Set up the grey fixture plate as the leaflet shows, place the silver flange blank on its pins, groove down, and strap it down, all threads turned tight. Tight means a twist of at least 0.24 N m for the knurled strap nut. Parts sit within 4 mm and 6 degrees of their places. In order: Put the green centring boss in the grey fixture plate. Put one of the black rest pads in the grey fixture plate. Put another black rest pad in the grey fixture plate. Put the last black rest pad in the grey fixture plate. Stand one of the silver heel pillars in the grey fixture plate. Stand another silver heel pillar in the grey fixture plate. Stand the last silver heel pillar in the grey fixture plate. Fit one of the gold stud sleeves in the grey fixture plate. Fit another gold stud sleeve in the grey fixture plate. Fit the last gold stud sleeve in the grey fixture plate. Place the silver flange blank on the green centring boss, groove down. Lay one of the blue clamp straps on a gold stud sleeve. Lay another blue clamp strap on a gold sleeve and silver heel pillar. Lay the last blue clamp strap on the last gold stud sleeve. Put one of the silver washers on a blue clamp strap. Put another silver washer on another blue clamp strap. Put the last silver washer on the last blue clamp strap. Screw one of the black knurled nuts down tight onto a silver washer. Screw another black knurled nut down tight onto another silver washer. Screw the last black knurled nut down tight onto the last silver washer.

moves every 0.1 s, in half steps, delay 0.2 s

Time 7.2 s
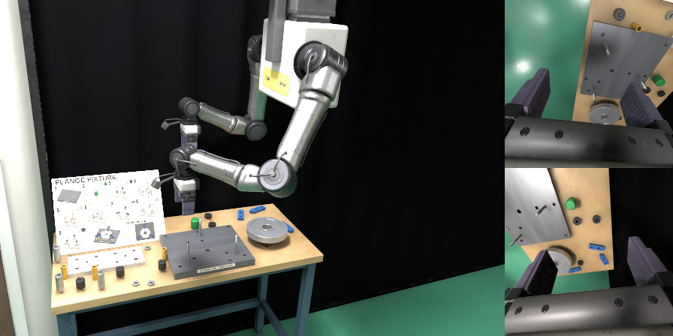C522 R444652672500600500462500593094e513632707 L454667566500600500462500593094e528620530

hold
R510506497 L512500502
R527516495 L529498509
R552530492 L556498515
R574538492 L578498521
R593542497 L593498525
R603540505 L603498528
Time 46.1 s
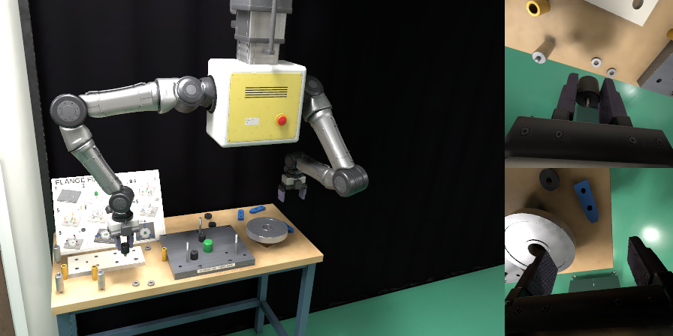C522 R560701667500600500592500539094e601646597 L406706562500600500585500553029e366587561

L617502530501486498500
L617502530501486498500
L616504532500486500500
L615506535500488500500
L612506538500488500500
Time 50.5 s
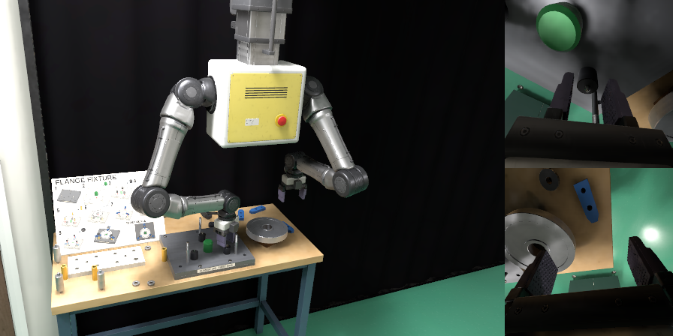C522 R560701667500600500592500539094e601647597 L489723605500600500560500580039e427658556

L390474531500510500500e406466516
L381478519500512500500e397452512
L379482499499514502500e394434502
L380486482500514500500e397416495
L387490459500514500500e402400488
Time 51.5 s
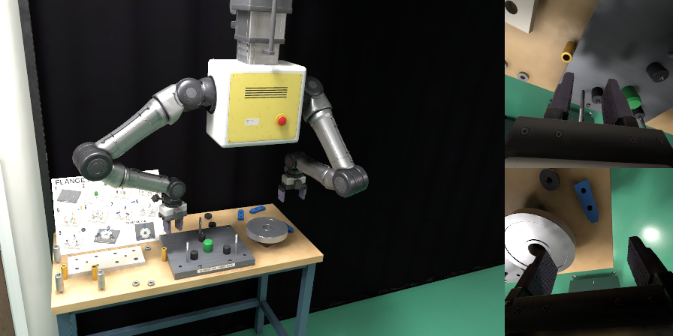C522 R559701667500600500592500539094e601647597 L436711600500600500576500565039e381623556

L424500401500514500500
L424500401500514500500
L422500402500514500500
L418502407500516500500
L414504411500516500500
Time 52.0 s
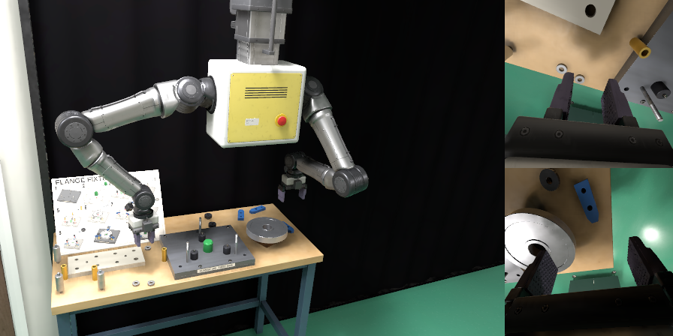C522 R560701667500600500592500539094e601647597 L414711574500600500584500554039e370598556

L414506418500514500500
L419512433499512502500
L429518450499512502500
L455524472
L479526488
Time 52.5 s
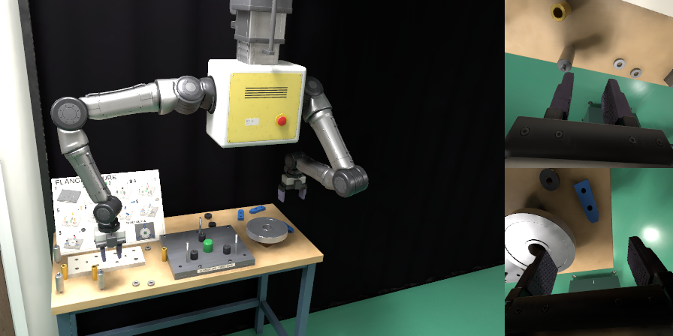C522 R559701667500600500592500539094e601647597 L392712551500600500591500542039e367589559

L494518498500500500500
hold
hold
hold
L502516501
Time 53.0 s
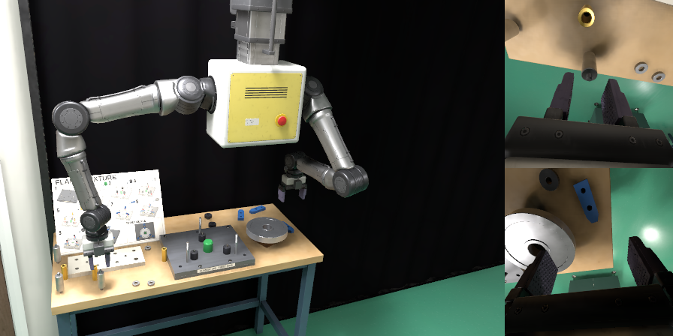C522 R560701667500600500592500539094e601647597 L386717547500600500592500539039e368592557

L502534501
L502544501
L500544500
L500536500
L500524500
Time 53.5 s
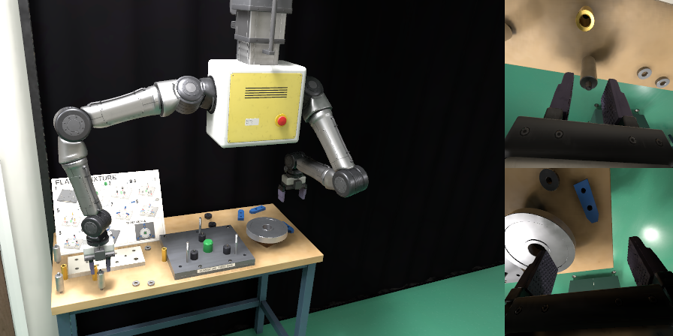C522 R560701667500600500592500539094e601647597 L386723547500600500592500539039e371597555

L500510500
hold
hold
L500500500500500500461
hold
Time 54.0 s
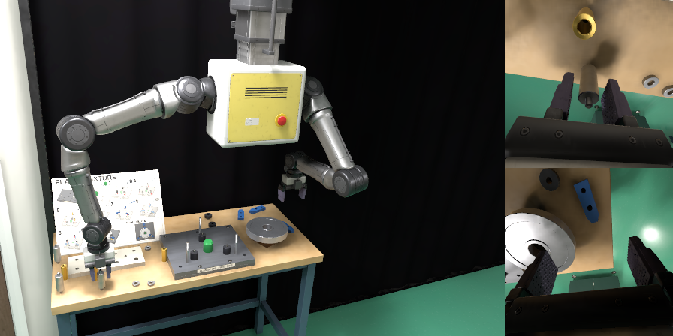C522 R560701667500600500592500539094e601647597 L386729547500600500592500539039e373602553

hold
hold
hold
hold
hold
hold
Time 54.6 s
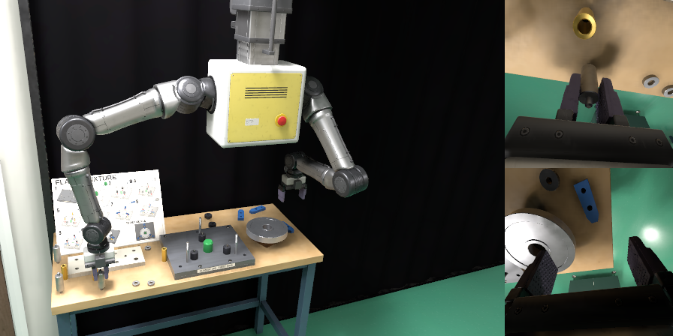C522 R560701667500600500592500539094e601647597 L386729547500600500592500539023e373602553

hold
L500496500
L502486501
L502468501500502500500
L517446506500506500500
L540428518500514500500
L572430525500522500500
L597446526500528500500
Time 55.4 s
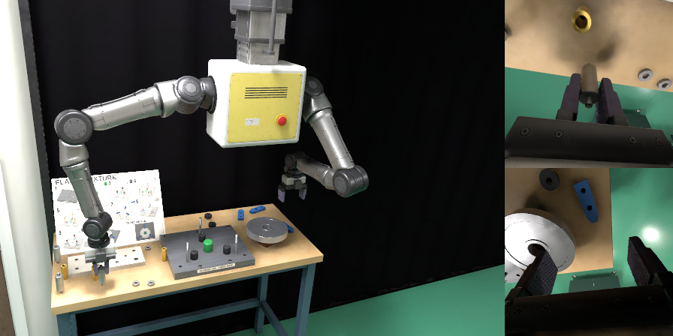C522 R560701667500600500592500539094e601647597 L387722548500600500593500537023e371596555

L612462521498530499500
L618474517501532498500
L621482514501534498500
L623488515500534500500e531558469
L616492523500532500500e536566473
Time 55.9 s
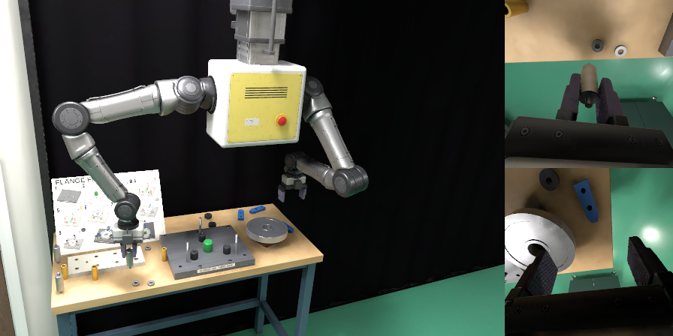C522 R560701667500600500592500539094e601647597 L412709554500600500599500513023e369593556

L605496540501532498500
L589500558501530498500
L574506575500528500500
L552514578500522500500
L531524565500514500500
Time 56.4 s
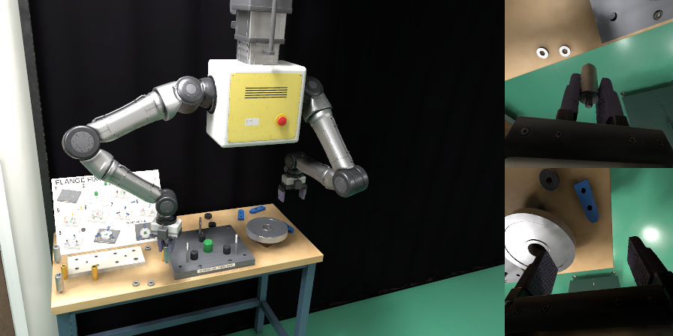C522 R560701667500600500592500539094e601647597 L442707563500600500598500483023e379610549

L512532541500508500500
L502536516
L499528502
hold
L500502500
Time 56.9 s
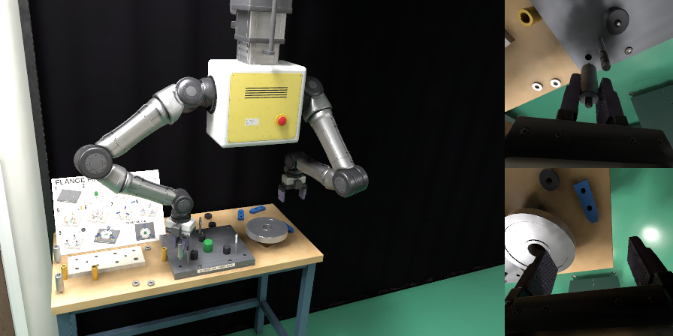C522 R560701667500600500592500539094e601647597 L450714577500600500596500471023e386624550

hold
hold
L498508499
L498518499
L500520500
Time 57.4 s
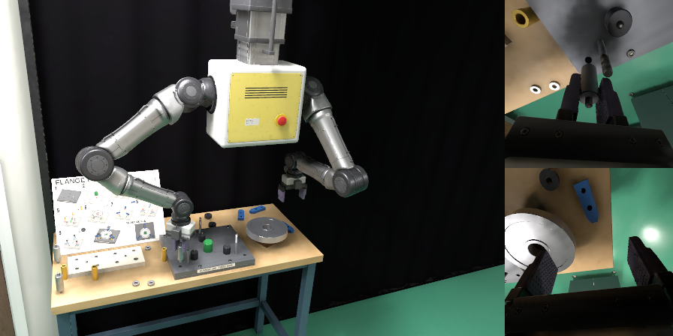C522 R560701667500600500592500539094e601647597 L450716577500600500596500471023e387625550

L500516500
L498516499
L498516499
L501516498
L501518498
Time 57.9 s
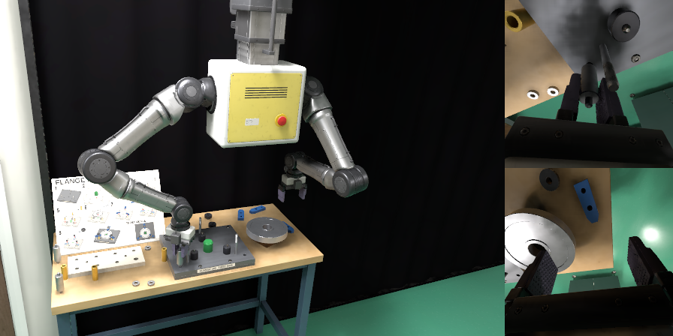C522 R560701667500600500592500539094e601647597 L449722577500600500596500471023e388627551

L500512500
hold
hold
L500500500500500500515
hold
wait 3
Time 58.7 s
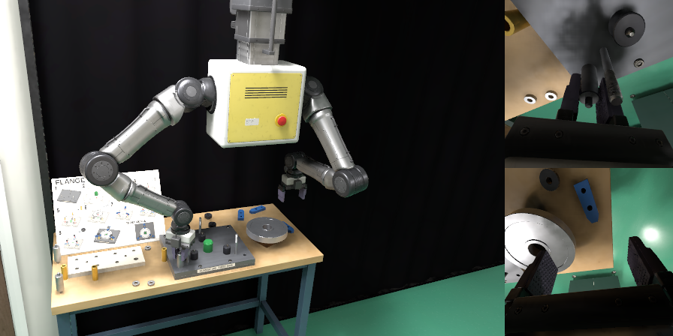C522 R560701667500600500592500539094e601647597 L449725577500600500596500471023e390629551

hold
hold
Le508496484
Le522492465
Le530490456
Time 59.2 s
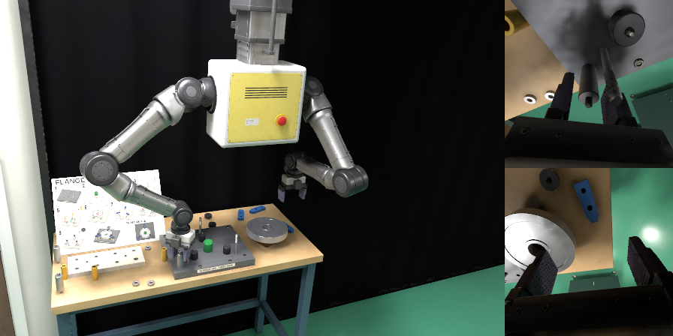C522 R560701667500600500592500539094e601647597 L449725577500600500596500471038e390629551

Le535490453
Le539490453
Le544488452
Le548490454
Le549490455
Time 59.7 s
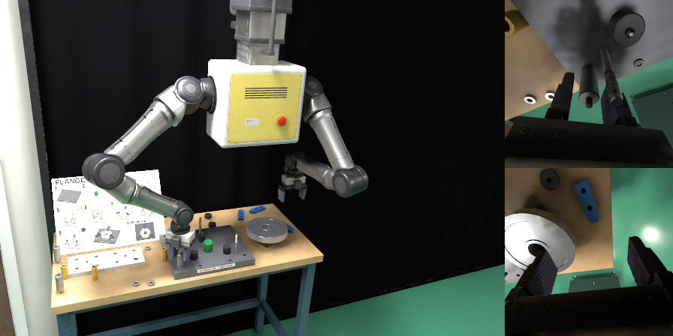C522 R560701667500600500592500539094e601647597 L449725577500600500596500471038e398627540

L500500500502500501500e556490455
Le561490457
Le567492459
Le571492461
Le573494466
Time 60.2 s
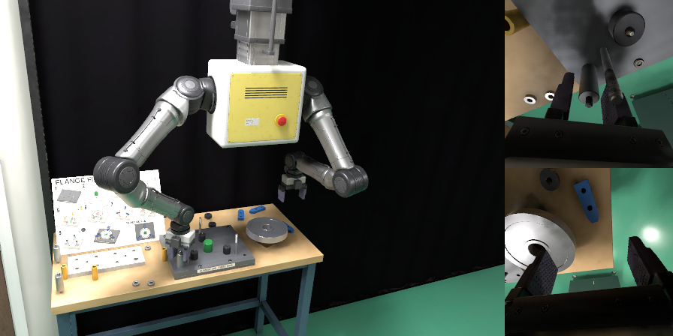C522 R560701667500600500592500539094e601647597 L449725577500600500596500471038e412624528

Le578494470
Le583496474
Le586496477
Le587498484
Le590500489
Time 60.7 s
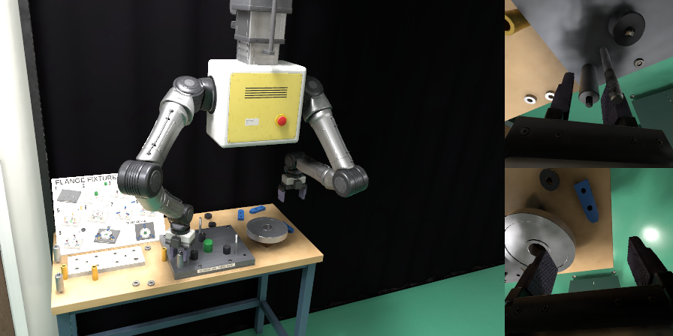C522 R560701667500600500592500539094e601647597 L449725577500600500596500471038e431623519

Le589500496
L500500500500500500500e590502500
Le591504507
L500498500e574502509
L499484502e504490495
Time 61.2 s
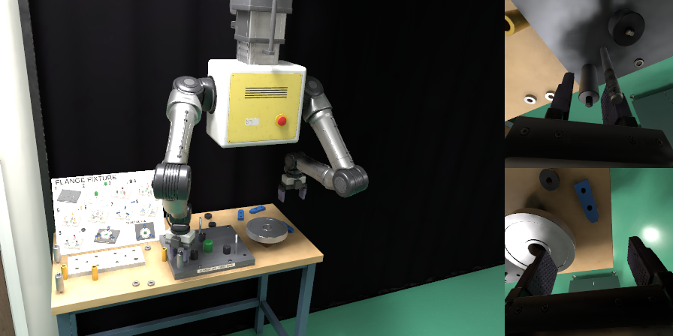C522 R560701667500600500592500539094e601647597 L449725576500600500596500471038e455622517

L499474504e408482484
L497464501e336476487
L499452497e329468499
L498442499e348466511
L493450512e383480520
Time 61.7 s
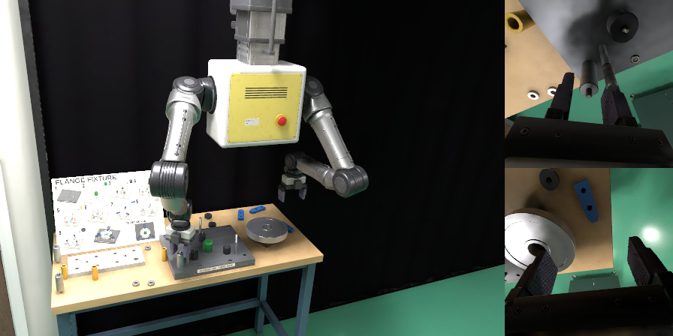C522 R560701667500600500592500539094e601647597 L449720577500600500596500470038e445619515

L480466529e411500530
L462478554500496500500e412518546
L445484576500494500500e419530555
L433486590500494500500
L429488591501494498500
